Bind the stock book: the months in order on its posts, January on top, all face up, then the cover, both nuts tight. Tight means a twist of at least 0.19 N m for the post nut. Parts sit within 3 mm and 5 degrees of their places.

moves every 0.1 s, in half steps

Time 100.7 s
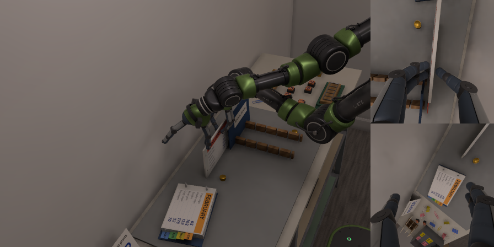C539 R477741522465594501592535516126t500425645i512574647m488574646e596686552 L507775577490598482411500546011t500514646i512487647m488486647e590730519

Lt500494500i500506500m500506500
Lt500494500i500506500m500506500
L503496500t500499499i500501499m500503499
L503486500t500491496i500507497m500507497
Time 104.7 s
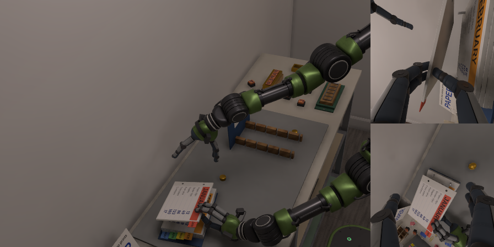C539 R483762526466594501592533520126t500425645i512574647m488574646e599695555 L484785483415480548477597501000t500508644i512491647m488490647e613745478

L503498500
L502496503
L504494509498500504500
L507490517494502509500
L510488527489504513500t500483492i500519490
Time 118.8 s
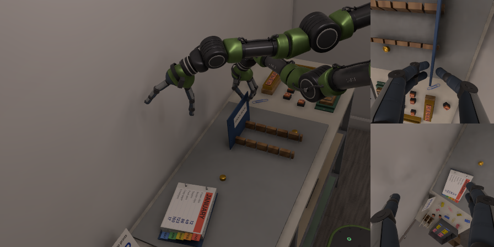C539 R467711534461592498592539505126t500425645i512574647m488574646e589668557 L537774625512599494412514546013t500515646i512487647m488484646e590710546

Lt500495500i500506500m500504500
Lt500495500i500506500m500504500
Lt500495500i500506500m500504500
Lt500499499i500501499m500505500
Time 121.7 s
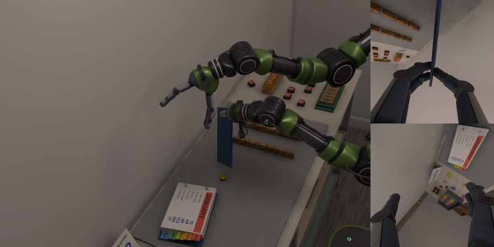C539 R481701509445578468583555491126t500425645i512574647m488574646e602698552 L516742554477558578403484483000t500508644i512493647m488493646e619746486

R499564533490510497500 L497484389566456468500
R496570535491510494500 L493496397564458466500
R494576533494508495500 L485516400565458463500
R493582532494506495500 L481532398565458461500
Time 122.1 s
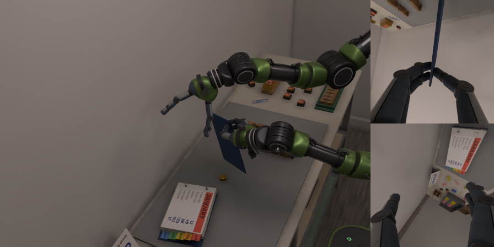C539 R480714514446578467584552484126t500425645i512574647m488574646e604703555 L514742536464530588411517458000t500508644i512493646m488493646e631746481

R495584528495506493500 L477550399562458460500m500515493
R498584521498504494500 L476564401560458460500
R503590515504502492500 L471578401561458459500
R508596511510498490500 L467588398562456460500
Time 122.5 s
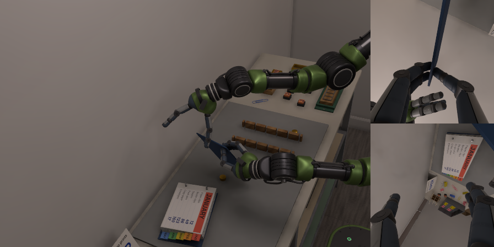C539 R479728518448579467586548482126t500425645i512574647m488574646e605705557 L509751520449511586429551451000t500508644i512494646m488492647e636746482

R511600509516496491500 L460588396564456462500i500517491m500517491
R515600507523492491500 L455582397562454466500
R520604508531488492500 L445572396559454472500
R523604511540484494500 L439562394558452478500
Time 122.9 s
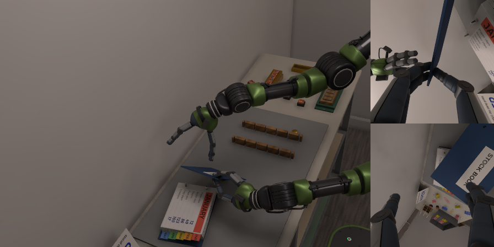C539 R481749520455587478589545494126t500425645i512574647m488574646e605705557 L499767499426491566458583463000t500508644i512494646m488492647e634746483

R527608517547478493500 L430546388559450482500
R530606521553476494500 L426536386558450488500
R531590522548476495500 L432530399549456492500t500483491
R526568519539480496500 L447530420536466496500
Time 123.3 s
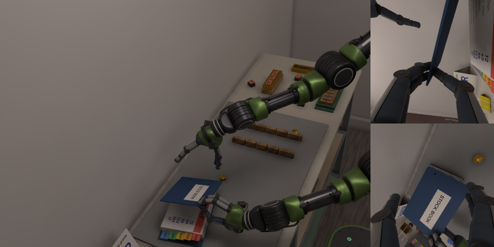C539 R485767523460592499590540519126t500425645i512574647m488574646e604703555 L486774479410480538472594483000t500508644i512494646m488491647e624746481

R518538512523488498500 L471526452522480496500
L489520478
Lt500483492m500519490
L503502500
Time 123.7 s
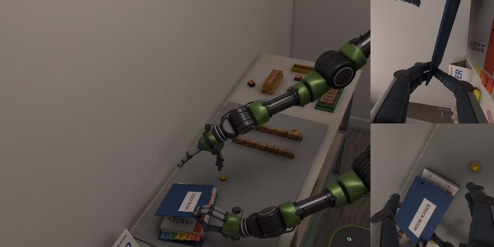C539 R486771524460592504589538525126t500425645i512574647m488574646e603702554 L483778474407479531474596488000t500508644i512494646m488491647e619746480

hold
hold
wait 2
L501496502501500502500
L502494503
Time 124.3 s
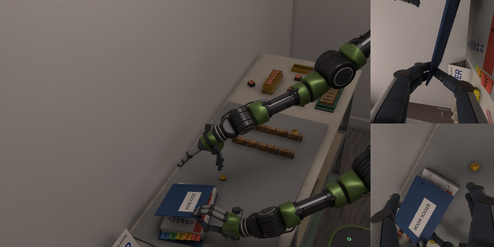C539 R486771524460592504589538525126t500425645i512574647m488574646e603702554 L483778474407479531474596488000t500508644i512494646m488491647e619746480

hold
hold
hold
L502496503503500500500t500484492m500520489
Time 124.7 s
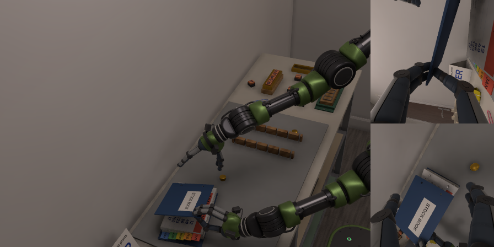C539 R487771524460592504589538525126t500425645i512574647m488574646e603702554 L483777474407478531474596488000t500508644i512494646m488491647e619746480

L503494508504502502500
L506502518507504503500
L507512527508508504500
L508518529508510504500
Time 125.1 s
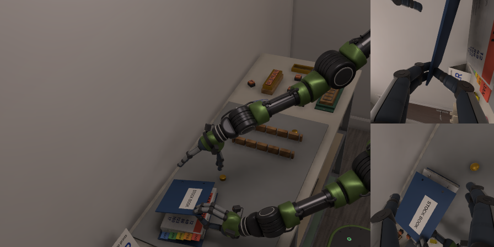C539 R487771524460592504589538525126t500425645i512574647m488574646e603702554 L483779478409476533472596493000t500508644i512494646m488491647e619746480

L505518524506508505500
L503514515505506504500
L503508508
L504502502
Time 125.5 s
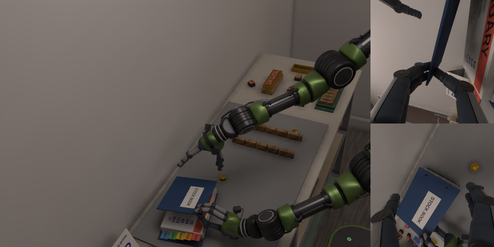C539 R486771524460592504589538525126t500425645i512574647m488574646e603702554 L483782480410473535470595496000t500508644i512494646m488491647e617745479

hold
hold
hold
L503502500500500500500
L503508500
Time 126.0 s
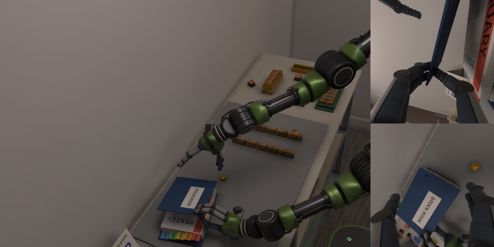C539 R487771524460592504589538525126t500425645i512574647m488574646e603702554 L484782480410474535470595496000t500508644i512494646m488491647e616745479

L504512499496500501500
L504512499494500502500
L503510498494500502500t500484493i500516492m500521488
L502508496494500502500
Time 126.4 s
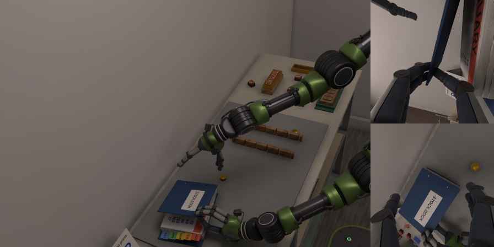C539 R487771524460592504589538525126t500425645i512574647m488574646e603702554 L484785480410474536470595493000t500508644i512494646m488491647e616745479

L504506495
L502502496
L502498496498500501500
L501498494496500501500
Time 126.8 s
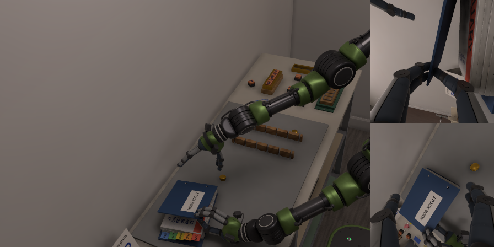C539 R486771524460592504589538525126t500425645i512574647m488574646e603702554 L484786479411475537469595491000t500508644i512494646m488492646e615745479

L503504493489500498500
L503508493479498495500
L502512496470498492500
L503514498463498490500
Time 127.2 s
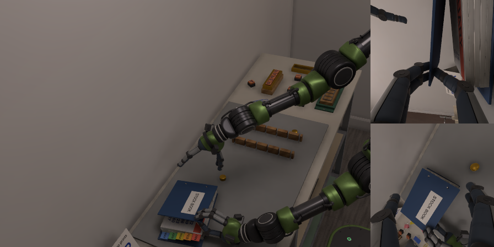C539 R487771524460592504589538525126t500425645i512574647m488574646e603702554 L483788478410483540473594478000t500508644i512493647m488494645e615745479

L503512498459498488500i500518490m500518490
L502510499459498488500
L502508499459498488500i500520489m500515491
L502508499459498488500
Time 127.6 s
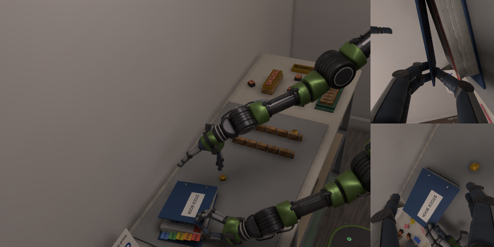C539 R487771524460592504589538525126t500425645i512574647m488574646e603702554 L483791478409500541480588456000t500509645i512490647m488497644e617745480

L503510500456498487500i500522489m500512493
L503512500456498487500
L504510499463500490500t500482491i500524488m500509496
L504508499473500493500i500523489m500507497
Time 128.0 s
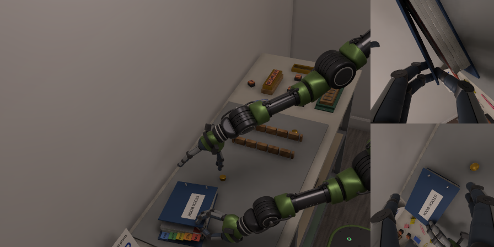C539 R487771524460592504589538525126t500425645i512574647m488574646e603702554 L483793478409516539487577437000t500511646i512487648m488500642e619746481

R504498502 L503504500483500497500
L503502500t500480490i500525488m500505498
L503502500493500500500
R504496502
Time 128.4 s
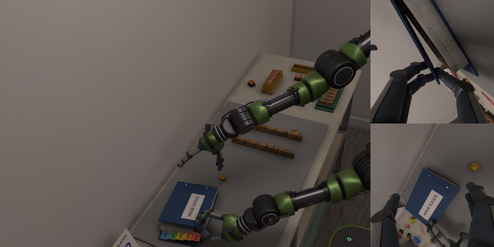C539 R487771524460592504589538525126t500425645i512574647m488574646e603701554 L483793478409518538488574434001t500511646i512486648m488500643e619746481

Lm500504498
hold
Lt500484493i500521491m500502499
L503500500t500495498i500507498m500501500
L503498500t500501500i500499500m500499500
L503496500t500502500i500498500m500498500
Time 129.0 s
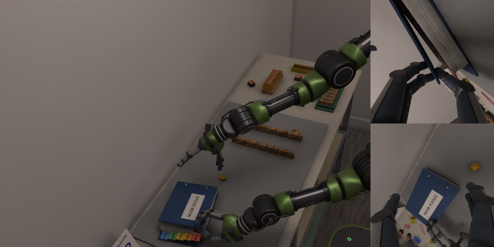C539 R487771524460592504589538525126t500425645i512574647m488574646e603702554 L483793478409519538488574434003t500512646i512485648m488499643e619746481

L503494500t500503500i500497500m500496500
L503492498t500503499i500497499m500495500
L504492495t500508499i500493499m500487502
L507492485t500508499i500496499m500487503
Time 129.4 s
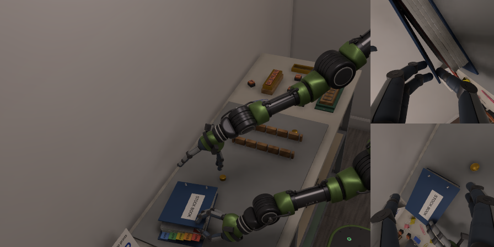C539 R486771524460592504589538525126t500425645i512574647m488574646e603702554 L483793477409519537488573433013t500517646i512481648m488494643e619746481

L508494477t500507499i500499499m500488503
L509496469i500502499
L510494463t500501499m500496501
L516486464
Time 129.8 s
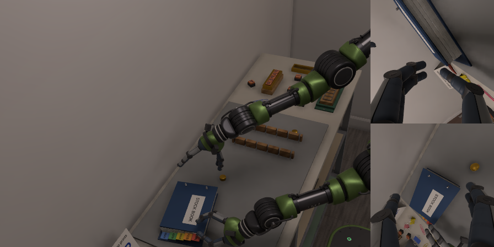C539 R487771524460592504589538525126t500425645i512574647m488574646e603702554 L485792473409519538487573433026t500524645i512480647m488482646e620746480

L520476466t500497500
L523466476m500499500
L523460484t500497501
L517470493
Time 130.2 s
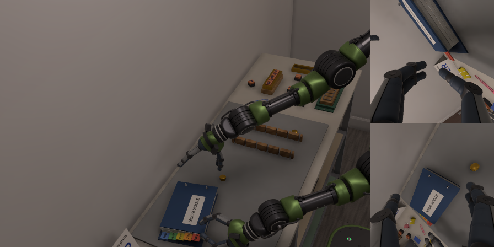C539 R487771524460592504589538525126t500425645i512574647m488574646e603702554 L488788468409519537487573433024t500521645i512480647m488481646e623746481

L510482497
hold
hold
hold
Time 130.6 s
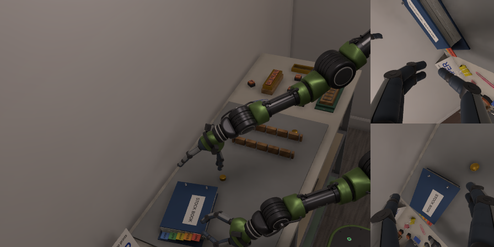C539 R486771524460592504589538525126t500425645i512574647m488574646e603702554 L489786467409519537487573433023t500520646i512480647m488481646e624746481

R504492499 L503496510507498500500t500508500i500492500m500491500
R504486495 L503492525518496497500t500509500
R502474486498498504500 L505486551537490493500
R501462477497498507500 L506482574556484489500
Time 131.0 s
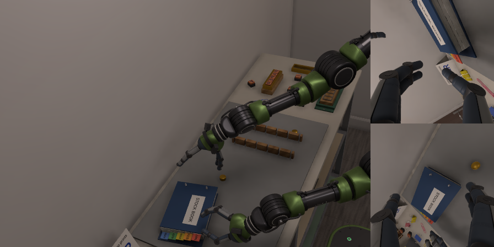C539 R486768523459591503589539525126t500425645i512574647m488574646e604702553 L489784473408516536492582443039t500529646i512473647m488473646e625746481

R501452470497498510500 L511482591568478485500
R499446468495500511500 L514484598573476482500
R500442466495500511500 L518490600576474475500
R502442464495498511500 L519496599576472468500
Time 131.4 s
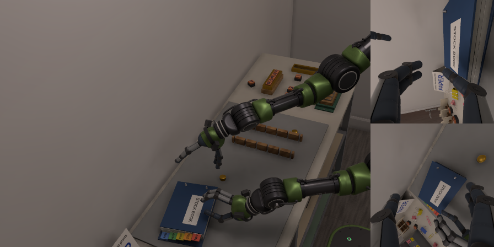C539 R485759517454589501586545525126t500425645i512574647m488574646e606705552 L491782489405513528509598484040t500529646i512472647m488472646e628746482

R502440462495498511500 L519500595573470465500
R500440463496498508500 L521506591568468461500
R501438460496496508500 L521510591565466456500
R500436458494496509500 L519514592562464453500
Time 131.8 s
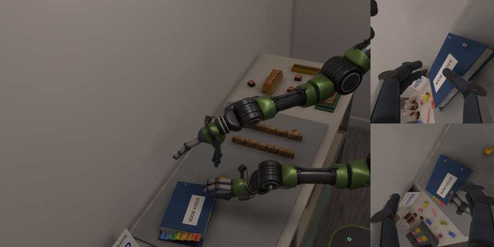C539 R485750510450586498584549525126t500425645i512574647m488574646e608705550 L494784503405525518529593524040t500529646i512472647m488472646e628746482

R500440458494496509500 L515514590558462451500
R498444460496496508500 L513514587553462447500
R497446455497494507500 L509514585549458445500
R498452452497492507500 L506514584546456440500
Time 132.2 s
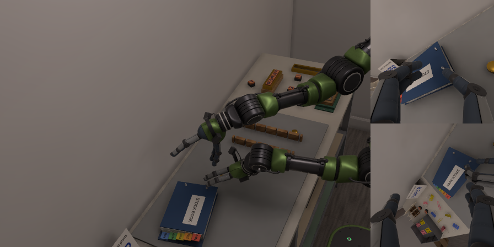C539 R484739502446584494580554526126t500425645i512574647m488574646e607703547 L496787520415553507544563564040t500529646i512472647m488472646e621746484

R499458454497492507500 L508514580542456438500
R500468458497492507500 L508512573537456439500
R501478460498492504500 L511512563531454436500
R500486463500492503500 L515512556525450433500
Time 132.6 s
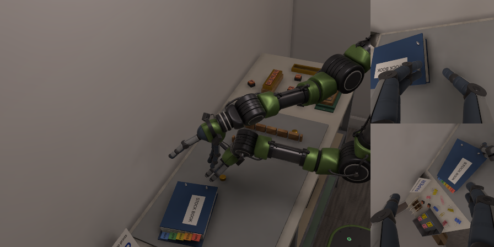C539 R483734494443582490577557529126t500425645i512574647m488574646e606700543 L498791533440580501540530587040t500529646i512472647m488472646e608744489

R501496470500492500500 L520512545520450432500
R503504476502494499500 L523510535515452432500
R503508483502494499500 L527506527512452435500
R505512487502494499500 L529500523509454437500
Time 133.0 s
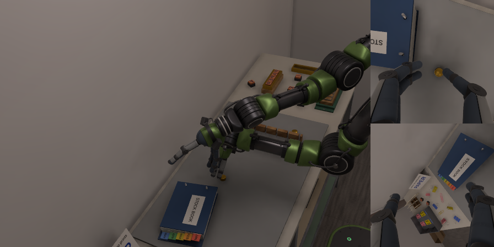C539 R483735489444582489576556533126t500425645i512574647m488574646e605695541 L502793539478597496520508598040t500529646i512472647m488472646e594739494

R504510492 L526498516505464449500
R507508495502496499500 L520496510503476463500
L513496505500488480500
hold
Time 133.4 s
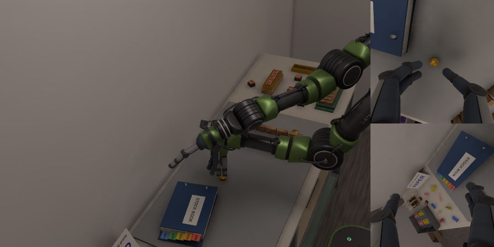C539 R483737488445583488576555535126t500425645i512574647m488574646e604693541 L506793541499600496507504600040t500529646i512472647m488472646e587736496

hold
hold
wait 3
R502496503 L502500499
hold
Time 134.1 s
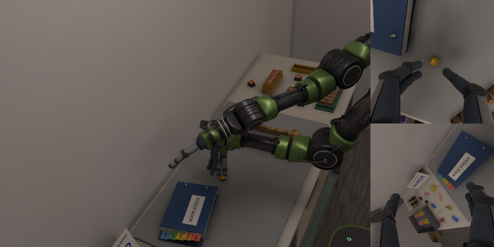C539 R483737488445583488576555535126t500425645i512574647m488574646e604693541 L506793541500600496507504600040t500529646i512472647m488472646e587735496

hold
hold
L502508503t500496500i500503500m500503500
L503520505t500494498i500504499
L503536508503500500500t500497500i500503500
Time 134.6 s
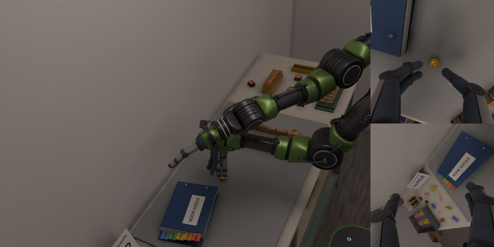C539 R482737488445583488576555535126t500425645i512574647m488574646e604693541 L506795541500600496507504600036t500527645i512474647m488474646e587735497

L501546509t500494498i500505499m500504499
L502546506t500489497i500508498m500508498
L502538503500502500500t500501500i500499500m500501500
L503528500i500497501m500498501
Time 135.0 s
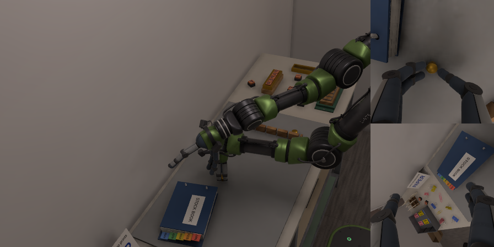C539 R482737488445583488576555535126t500425645i512574647m488574646e604693541 L506803542500600497507503600022t500519643i512480645m488479645e586735497

L501518502t500507502
L503510500
hold
hold
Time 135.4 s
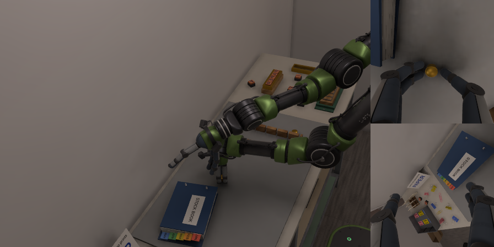C539 R482737488445583488576555535126t500425645i512574647m488574646e604693541 L505805542500600498508502600032t500525645i512476647m488476647e585734497

Lt500501501
hold
Lt500498501i500504500m500504500
L503502500t500496500i500505500m500505500
Lt500495500i500505500m500505500
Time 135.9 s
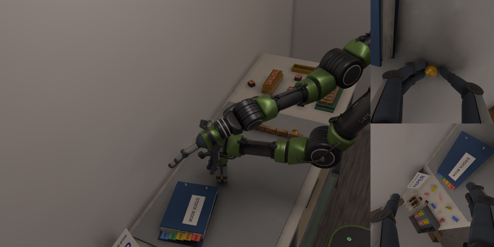C539 R483737488445583488576555535126t500425645i512574647m488574646e604692541 L505805542500600498508502600028t500523645i512479647m488479647e585734497

Lt500495500i500505500m500505500
Lt500495500i500505500m500505500
Lt500495500
Lt500497499i500502499m500502499
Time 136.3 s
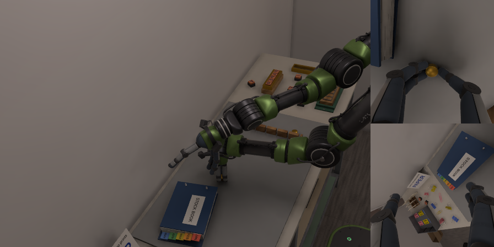C539 R482737488445583488576555535126t500425645i512574647m488574646e604692541 L505805542500600498508502600019t500520646i512484647m488484647e585734497

Lt500490497i500507498m500507498
Lt500485494i500510496m500510496
Lt500485494i500511496m500511496
Lt500487495
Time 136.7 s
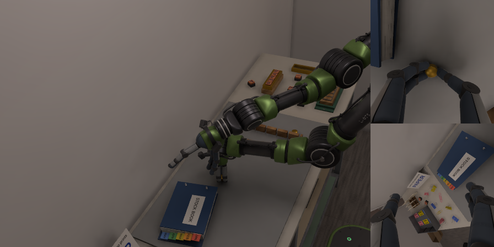C539 R482737488445583488576555535126t500425645i512574647m488574646e604692541 L505806542500600498508502600014t500516644i512486646m488485646e585734497

Lt500489496
hold
Li500509497
L504498499
R507488503e498488501 L504490499e497490500
R507474503e498474501 L504476499e496474501
R506454501e497456500 L501456502e496456501
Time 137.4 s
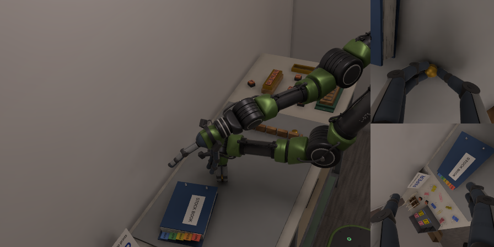C539 R482735488445583488576555535126t500425645i512574647m488574646e604692541 L506804542500600497508503600014t500516644i512486646m488485646e585733497

R506440501e497446500 L501440502e496450501
R507436503e497446500 L503436500e496448501
R505440504e497446500 L503440500e497448500
R505446504e497446500 L503446500e496448501
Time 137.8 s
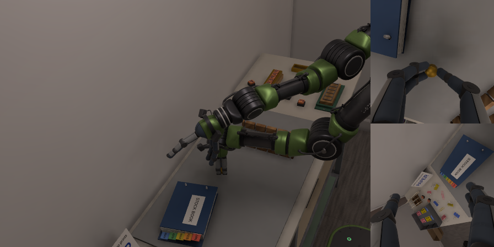C539 R483725488445583488576555535126t500425645i512574647m488574646e604683541 L505794542500600497508503600014t500516644i512486646m488485646e585725497

R504450502e497444500 L503448500e496448501
R504450502e497444500 L503448500e496448501
R504452502e497444500 L503454500e496448501
R507462503e496444498 L503464500e494448502
